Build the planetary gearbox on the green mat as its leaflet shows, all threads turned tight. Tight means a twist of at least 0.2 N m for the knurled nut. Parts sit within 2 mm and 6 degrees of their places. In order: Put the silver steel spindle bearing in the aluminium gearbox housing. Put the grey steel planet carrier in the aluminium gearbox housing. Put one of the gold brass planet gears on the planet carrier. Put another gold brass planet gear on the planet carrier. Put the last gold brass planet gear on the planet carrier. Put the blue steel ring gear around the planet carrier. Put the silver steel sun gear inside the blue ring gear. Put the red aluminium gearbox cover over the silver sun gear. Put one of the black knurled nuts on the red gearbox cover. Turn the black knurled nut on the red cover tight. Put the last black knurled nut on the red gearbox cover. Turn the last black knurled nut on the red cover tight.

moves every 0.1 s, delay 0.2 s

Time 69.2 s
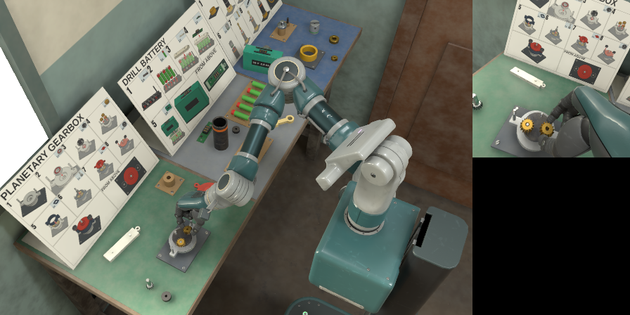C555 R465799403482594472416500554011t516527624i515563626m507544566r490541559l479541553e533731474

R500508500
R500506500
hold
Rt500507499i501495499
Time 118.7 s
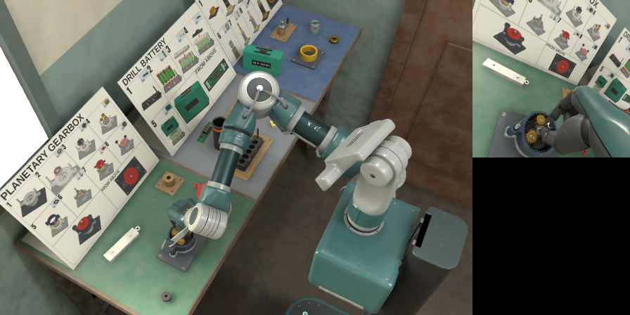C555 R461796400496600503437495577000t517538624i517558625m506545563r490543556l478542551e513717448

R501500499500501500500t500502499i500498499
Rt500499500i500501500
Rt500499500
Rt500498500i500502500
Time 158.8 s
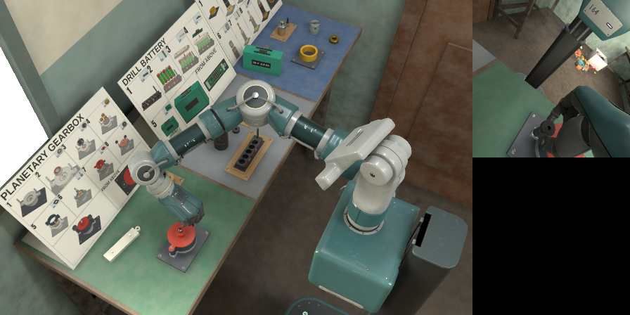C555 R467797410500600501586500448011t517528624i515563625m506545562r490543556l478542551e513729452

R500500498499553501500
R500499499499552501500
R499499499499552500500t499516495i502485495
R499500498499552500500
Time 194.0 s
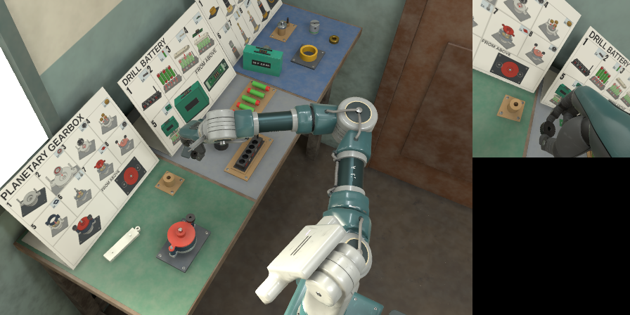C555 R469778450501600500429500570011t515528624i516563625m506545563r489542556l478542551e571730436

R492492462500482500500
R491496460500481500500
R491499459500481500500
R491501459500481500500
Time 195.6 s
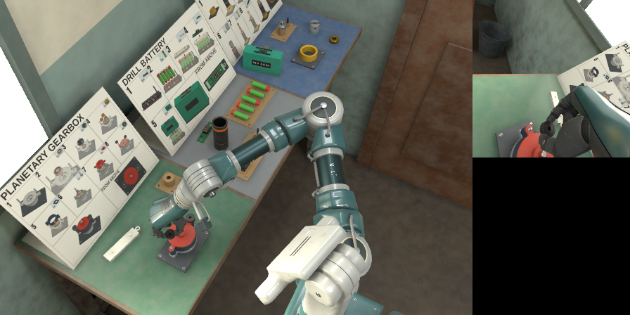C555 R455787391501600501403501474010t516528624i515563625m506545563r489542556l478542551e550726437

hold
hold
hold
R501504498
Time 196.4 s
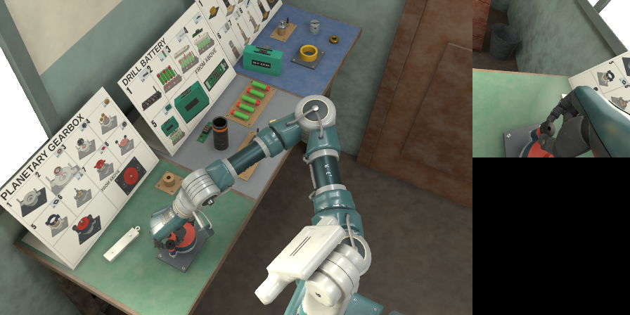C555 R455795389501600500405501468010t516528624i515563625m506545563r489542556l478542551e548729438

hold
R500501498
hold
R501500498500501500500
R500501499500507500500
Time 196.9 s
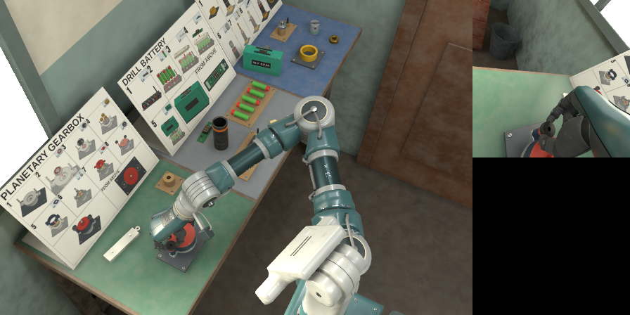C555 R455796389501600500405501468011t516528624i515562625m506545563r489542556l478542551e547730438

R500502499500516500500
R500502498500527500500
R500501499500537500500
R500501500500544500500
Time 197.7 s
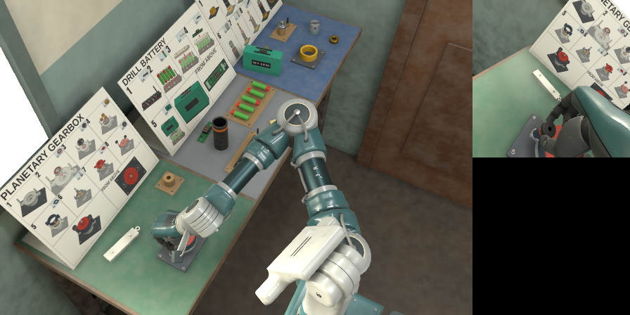C555 R455796389500600499412501548011t513528624i516562625m506545563r489542556l478542551e537730436

R501501499501554499500e450496478
R502502498500553499500e455480473
R502501498500553499500e461466469
R502501498500553499500e467469469
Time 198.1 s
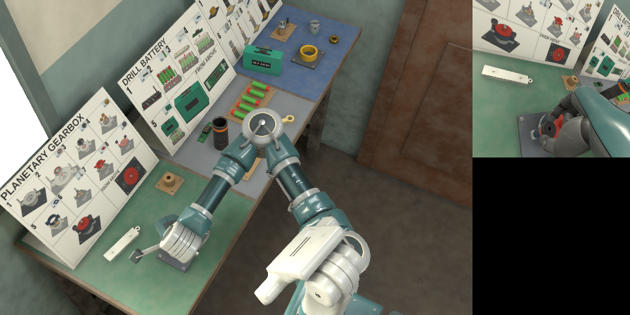C555 R455797389499600499471501596010t514528624i515563625m506545563r489542556l478542551e516730429

R502501498500553499500
R502501498499553499500
R502501498499553499500
R502501497499553499500
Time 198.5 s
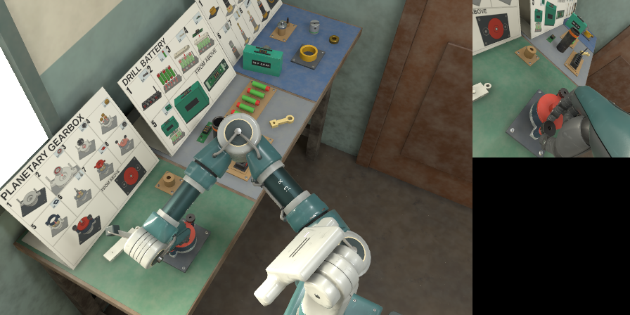C555 R455796390499600500547500588010t515529624i515563626m506545563r489542556l478542551e502720418

R502501497499553499500
R502501497499553500500
R501501497499553500500e507508508
R501501497499554500500
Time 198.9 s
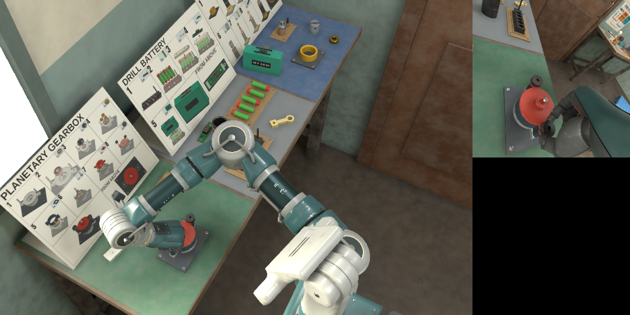C555 R456796389500600500595500530010t516529624i515563626m506545563r489542556l478542551e499726417

R501501497499554500500
R501501497499553500500
R501501497499553500500
R500501496499553501500
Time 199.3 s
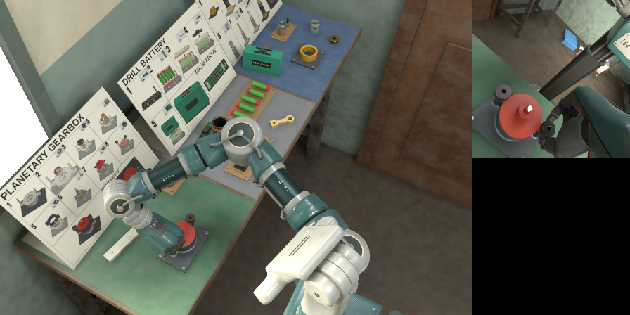C555 R456797389500600501589500454010t516528624i515563625m506545563r489542556l478542551e504729421

R500501497499553501500e539499520
R500501497499553501500
R499501497499553501500
R499501498498553501500
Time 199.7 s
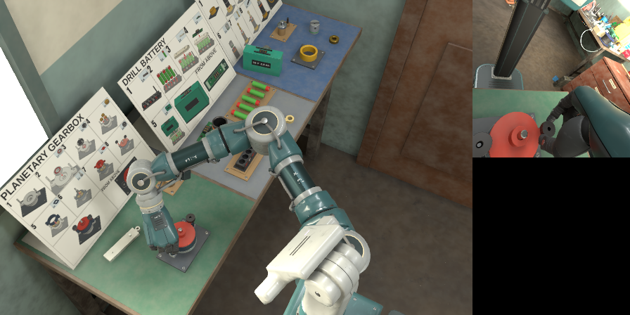C555 R456797389500600501531501405011t516528624i515562625m506545563r489542556l478542551e518729430

R499501498499554501500
R499501498499550501500e533484504
R499501498499543501500
R499501498499538501500
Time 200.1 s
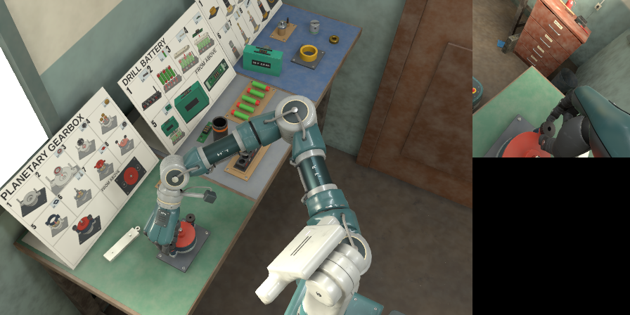C555 R456797389501600501455501411011t516528624i515562625m506545563r489542556l478542551e536727435

R499501498499527501500
R500501497499513501500
R500501498500504500500
hold
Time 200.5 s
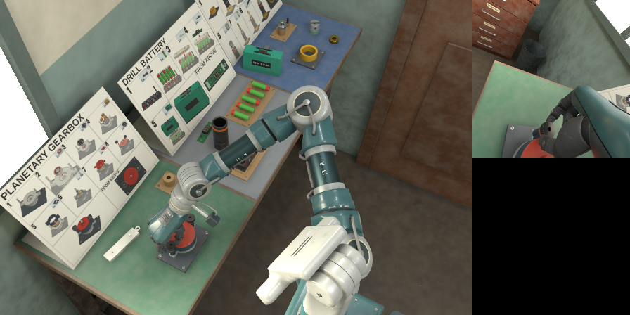C555 R455797389500600500419500441011t515527624i515562625m506545563r489542556l478542551e542717434

Rt501517495i502486495
Rt501508498i501493498
R500501499500499500500t501500500i500501500
R501501500t500499500
R501501500500499500500t500499500i500502500
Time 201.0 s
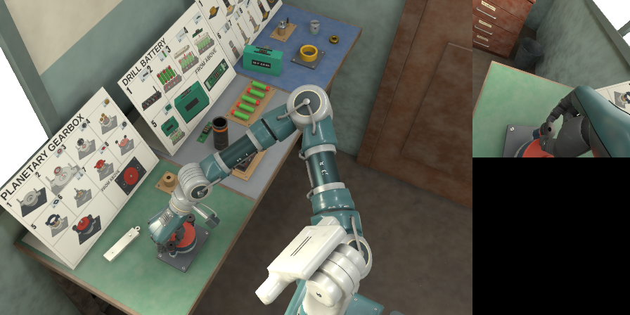C555 R455797389500600500419500442011t514527624i515562625m506545563r489542556l478542551e543715434

R501500499500496500500t500498500i500502500
R501500499500493500500t500497500i500503500
R500500499501483500500t500496500i500506500m500501503r500498503l500500502e498523506
R500499499501468500500t500499500m500499506r500498506l501498505e493538508
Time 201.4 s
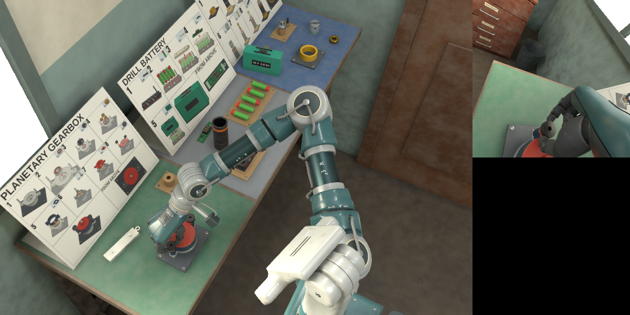C555 R455797389501600500421500439015t515525624i515565625m506545563r489542556l478542551e543717434

R501500499500458500500m500500506r501498506l500499503
R501500499500452500500m500500506r500500502l501498505
R500499498500448500500m500500502r500500502
R499499497500447500500m500500502r500500502
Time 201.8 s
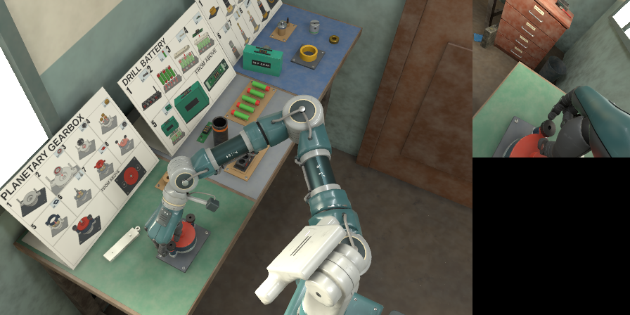C555 R456797389501600500452501412020t515523624i515570625m506544568r490540561l478540555e539729436

R500499498501447500500m500500502l500500502
R500500498501447500500r500500502
R500500498501446500500m500500502r500500502e457495478
R500500498501446500500
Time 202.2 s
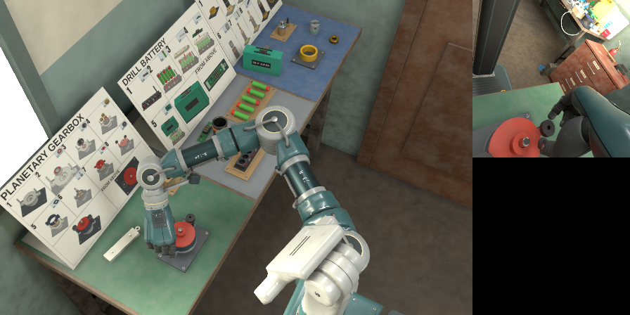C555 R455797389500600500527500404020t515523624i515571625m507544572r490540564l479539558e522733432

R500499499502447500500m500499501
R501500499502447500500
R501499500503447500500
R500499499503447500500
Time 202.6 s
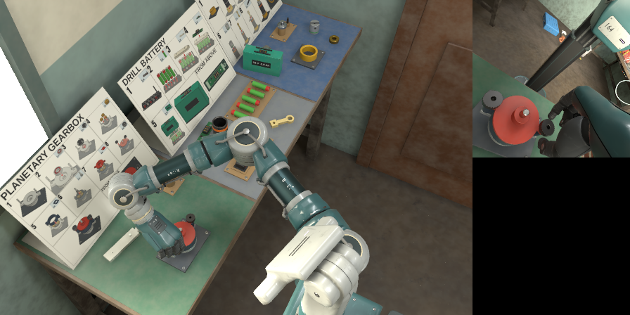C555 R455797388500600498587499452019t515523624i515571625m507544574r490540566l478539559e506732423

R500499499502447500500
R500500499502447501500
R500499500501447501500
R500499499501447500500
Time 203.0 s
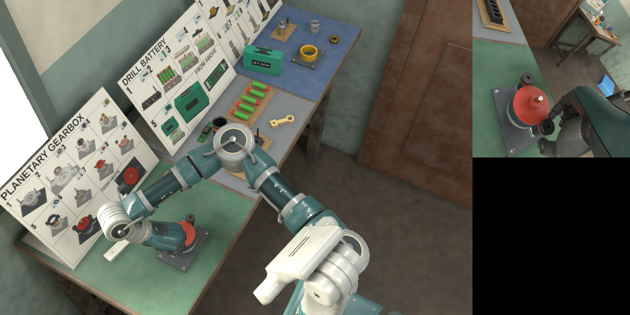C555 R455797389500600499596500528019t515523624i515571625m507543574r490540566l478539559e499730418

R500499499501447500500e509486504
R501500499501447500500
R501499499501447500500
R501499498501448501500
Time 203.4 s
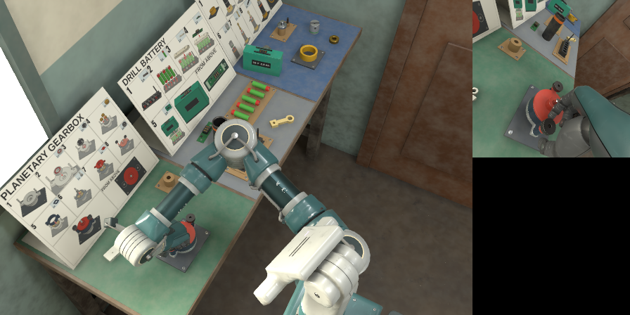C555 R455797389500600499548500588019t515523624i515571625m507543574r490540566l478539559e501725418

R500499498501448501500
R500500499500447500500e540494520
R501500499500447500500
R501499499500447500500
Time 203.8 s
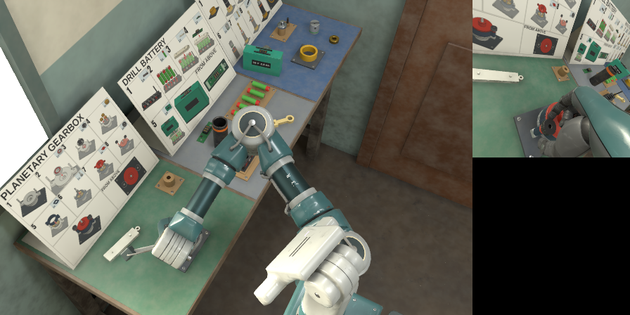C555 R455797389500600500472500596019t515523624i515571625m507543574r490540566l478539559e512721425

R501499499500448500500
R500499499500450501500e549505514
R500500499500453501500
R500500499500459501500
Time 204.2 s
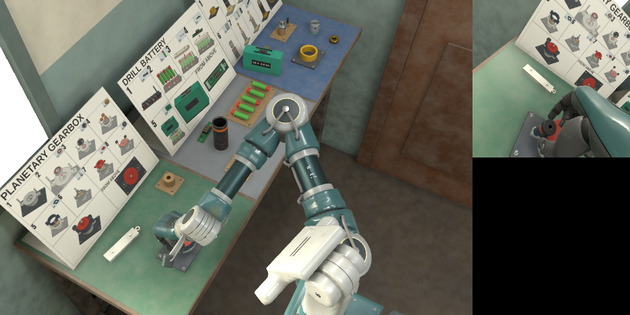C555 R456797389501600500412501547019t515523624i515571625m507543574r490540566l478539559e533722434

R500500499499465500500
R499499500499468500500
R499499500499478501500e505496499
R499499499499491501500
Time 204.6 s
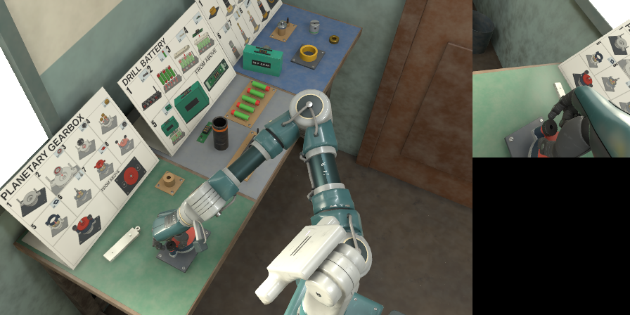C555 R456797389501600501401501487019t515523624i515571625m507543574r490540566l478539559e545722436

R500499498500498500500
hold
Rt500501500i500499500
Rt500505500i500495500
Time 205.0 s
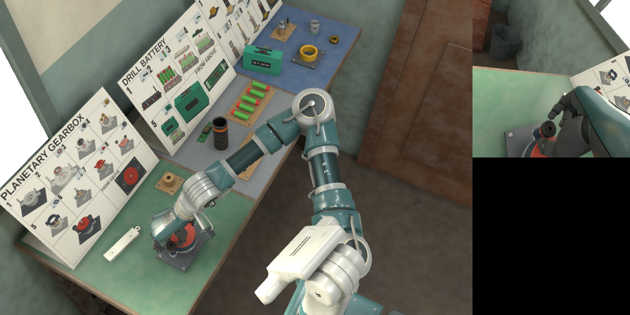C555 R455797389500600500406500467019t515523624i515571625m507543574r490540566l478539559e546720436

R501500499
R501499499500501500500t500504500i500495500
Rt500499500i500495500
R500499499500502500500i500497500
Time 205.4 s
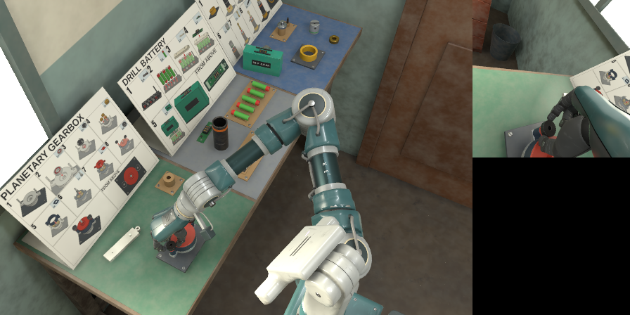C555 R455797389500600500405500467013t515527624i515567626m507543574r490540566l478539559e546720436

R500500499500503500500t500505499i500494498
R501500499500505500500t501513497i501489496m500500497r500500498l501500498
R501500498500509500500t502518495i503484494r500500497
R501500498500520500500i503484495m500500497r500500497l501500497e498511502
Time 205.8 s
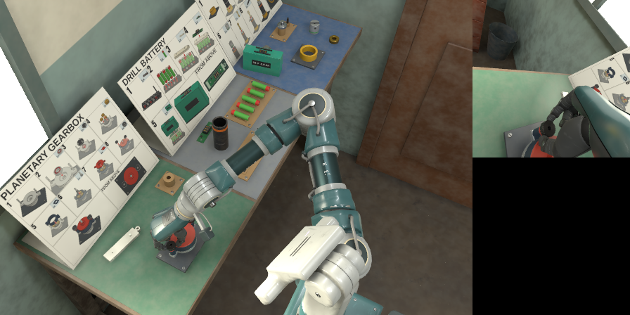C555 R455797389500600500404500471012t515527624i515564625m507543574r490540566l478539559e546720436

R501500498500532500500m500500497r500500497e496522505
R501500499500540500500i502484495m500500497r500500497l501500498e486523503
R501500499500546500500m500500497r500500497l500500498
R500500498500551500500m500500497r500500497l500500498
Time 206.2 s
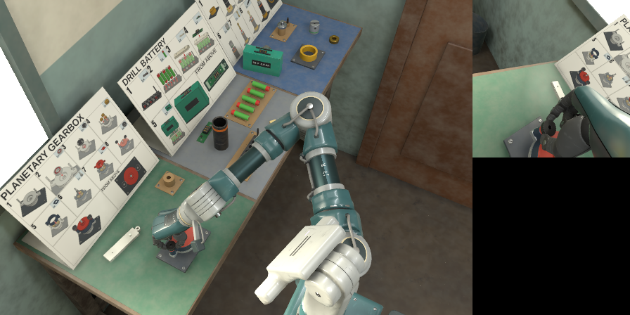C555 R455797389500600500400500506009t514529624i516564625m507544569r490540562l479539556e545725437

R500499498500553500500
R500499498500553499500m500500497r500501498l500501498e447497482
R501500498500553499500
R501500498501553499500e453498477
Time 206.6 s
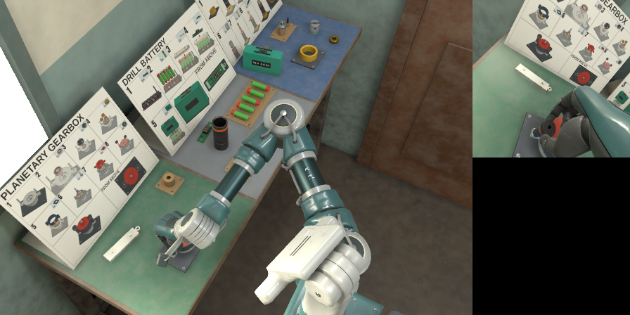C555 R455797389499600499430500572010t514529624i516564625m507544566r490540559l479539554e529728434

R501500497500553498500t504515496m500501498r500501499l500501498e458482472
R501500497500553498500e463467467
R501499498500553499500
R501499498500553499500t504515496r499501499l500501500
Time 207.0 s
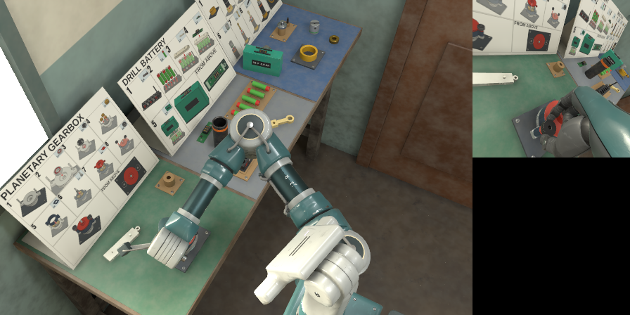C555 R455797389500600499501501600010t514529624i516564625m507544563r490541557l478541552e509724424

R501500498499553499500
R500500498499553499500
R500500498499553500500e496509499
R500500498500553500500
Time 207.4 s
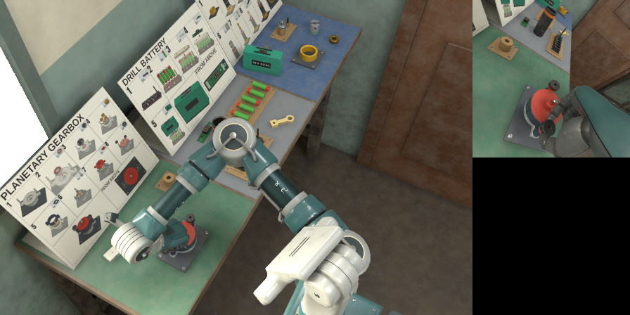C555 R455797389500600500572500570010t515529624i516564625m507545563r490542556l478542551e500723416

R500499498500552500500
R500500498499552500500
R500500498499552501500
R500500499500552501500
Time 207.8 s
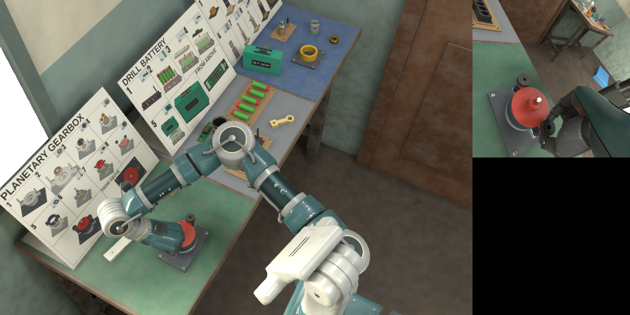C555 R455797389500600500600500499010t516529624i516564625m507545563r490542556l478542551e499727417

R500500499500552500500
R500499499499553500500e532501520
R501499499499553501500
R501500499500552501500
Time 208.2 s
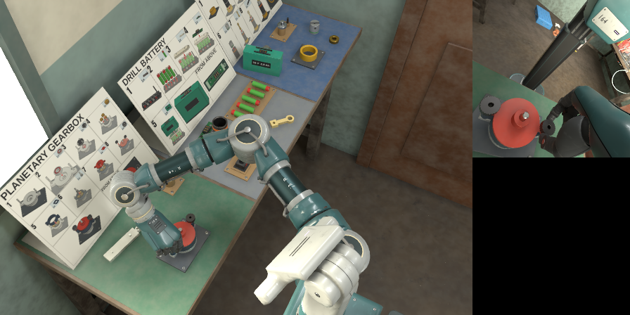C555 R455797389500600501570500429010t516529624i516564625m507545563r490542556l478542551e508730424

R501500499499552500500
R501500499499552500500
R501500499500552501500e541489510
R501499499500551501500
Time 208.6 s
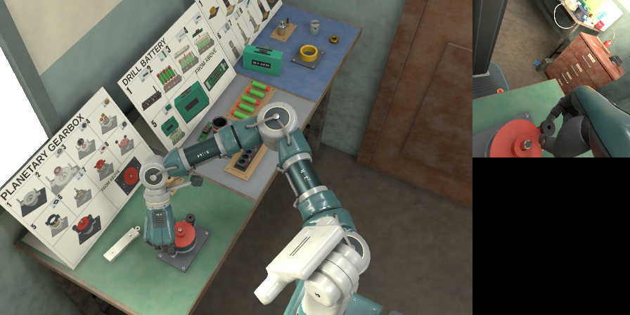C555 R455797389501600500499500400010t516529624i516564625m507545563r490542556l478542551e525729433

R501499498500545501500
R500500498500539500500
R500500498500532500500
R501499498500518501500
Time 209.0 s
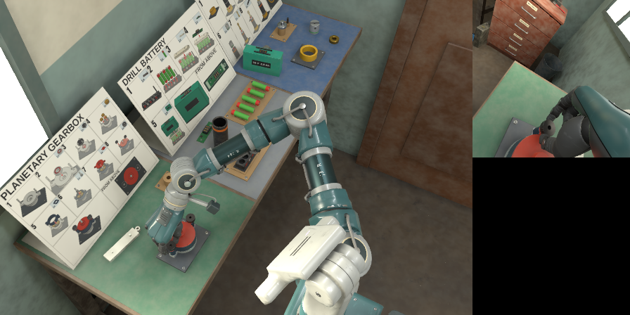C555 R455797389500600500434500425010t515529624i516564625m507545563r490542556l478542551e541723436

hold
hold
Rt503514496i501486496r500501499
Rt501507498i500494498
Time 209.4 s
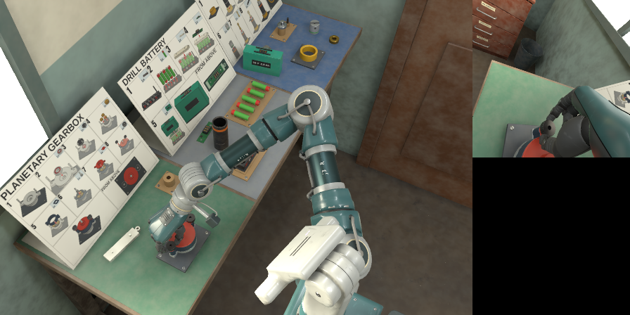C555 R455797389500600500419500442010t515529624i516563625m507545563r490542556l478542551e543716434

R500500498501499500500t500499500i501500500r500499500
R500500498500498500500t500499500i501501500r500499500
R500500499500495500500t500499500i500501500
R501500499500490500500t500499500i500502500
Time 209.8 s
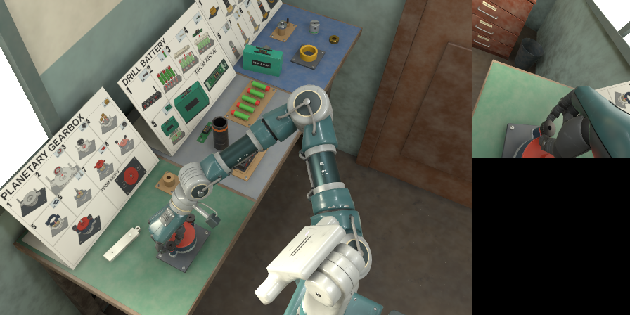C555 R455797389500600500419500441013t514527624i516564625m507545563r490542556l478542551e543716434

R501500498501476500500t500497500i500504500e496530507
R500500499501463500500t500497500e489539507
R500500500500455499500i500502500
R500499499500450500500m500499505r500500503l500500502
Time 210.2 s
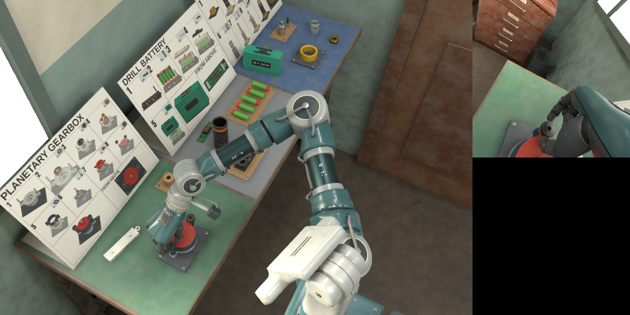C555 R455797389500600501432500427016t515525624i516567625m507545563r490542556l478542551e542722436

R500499497501448500500i499501500m500499506r500499504l501498505
R501500497501447500500m500500506r500499507l501497504
R501500498501447500500m499500506l501498504
R500500499501447500500m499500505r500500504l500500503e456499480
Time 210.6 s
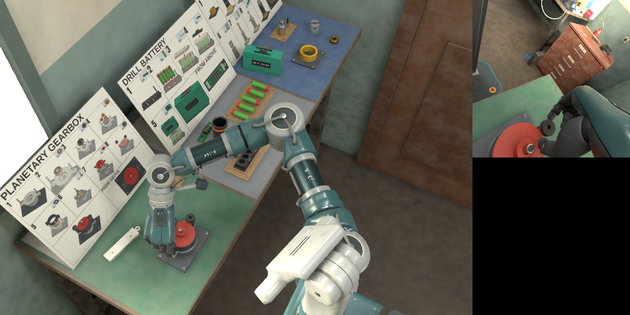C555 R455797389500600500506500400018t515523624i516569625m507544568r490541560l478541554e529732435

R500500499501447499500m500500502l500500503e457494477
R500499498502447499500m500500502r500500502
R500499499502447500500m500500502
R501500499502446500500
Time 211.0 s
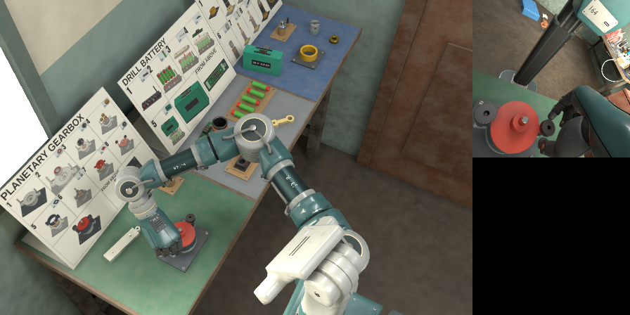C555 R455797389500600499575499434019t515523624i515570625m506543572r490541565l478539558e512732427

R501500499502446500500
R500499499502447501500
R500499500502447501500
R500499499502447501500
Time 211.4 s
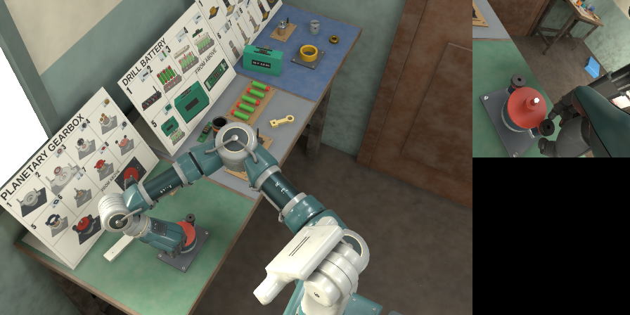C555 R456797389500600499600500507019t515523624i515570625m506543574r490541566l478539559e501731419

R500499499502447500500
R500499499501447500500
R501500499501447500500e512486506
R501500499501448501500
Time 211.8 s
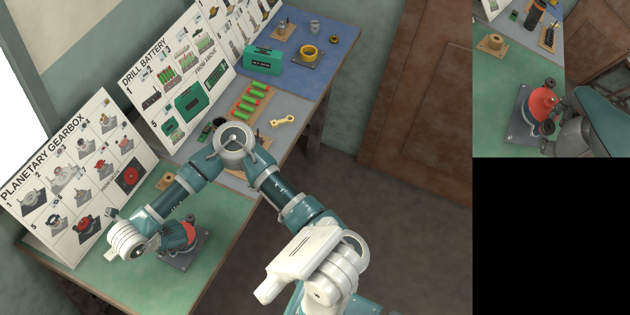C555 R455797389500600500565500576019t515523624i515570625m506543574r490541566l478539559e499727417

R501499498501448500500
R500499499501447500500
R500500499500447500500
R501500499500447500500e543495521
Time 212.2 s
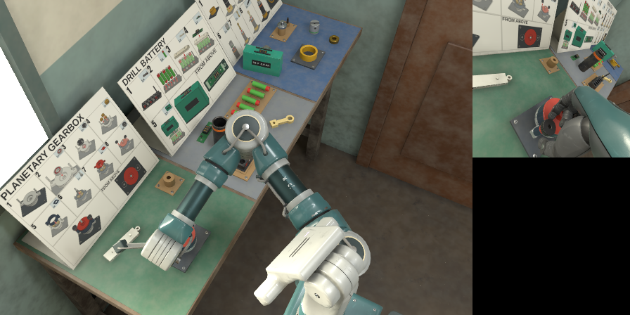C555 R455797389500600500493500600019t515523624i515570625m506543574r490541566l478539559e507722421

R501499499500448501500
R501499498500448501500
R501500499500449500500
R500500499500450500500e546505512
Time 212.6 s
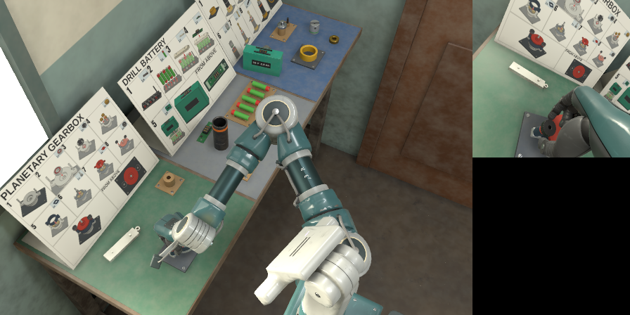C555 R455797389501600500424500565019t515523624i515570625m506543574r490541566l478539559e524720430

R499499499500454501500
R500499499500461501500
R500499500499467500500
R499499500499472500500e508495500
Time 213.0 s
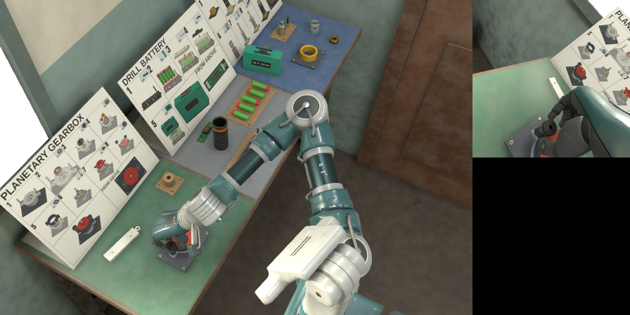C555 R456797389501600501400501500019t515523624i515570625m506543574r490541566l478539559e542722436

R498499500499483501500
hold
hold
hold
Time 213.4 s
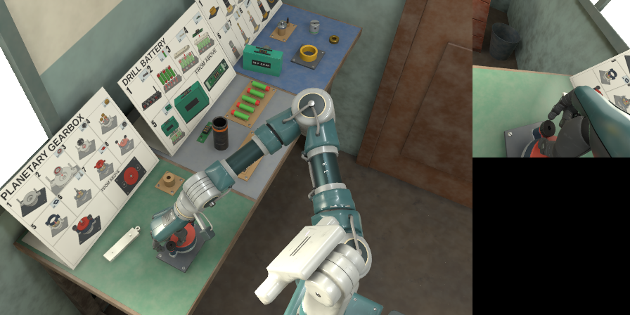C555 R455797389500600500406500467019t515523624i515570625m506543574r490541566l478539559e546721436

hold
hold
R501500498
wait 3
Rt501505500i500495500
R501499499e504504502
R501499499500501500500i500495500e503508502
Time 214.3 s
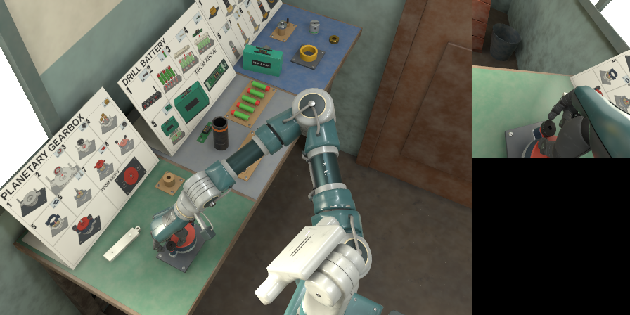C555 R455797389500600500405500467018t515523624i515570625m506543574r490541566l478539559e546721436

Rt500504500i500495500e503508502
R500500499500502500500t499500500i500498500
R500500499501503500500t500506499i501493498m500500499r500500499
R500500498501507500500t501511497i502488496m500500497r500500497l501500497
